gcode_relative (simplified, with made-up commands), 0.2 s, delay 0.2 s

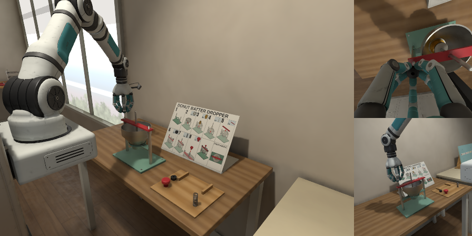R 542 344 264, 0 0 -100, -92 -39 0, 22, tips 0 -18 147, 18 -6 147, 11 15 146, -12 16 147, -19 -6 146. Base. Camera -89 -682 609, 68 66 -32, 70 -72 -1

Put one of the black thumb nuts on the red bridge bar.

G91 G1 X-0.1 Y-0.2 Z-0.6 A0.0 B0.0 C0.0 S7.4
M100 (index) -0.1 -1.4 0.0
M100 (middle) -1.1 0.9 0.8
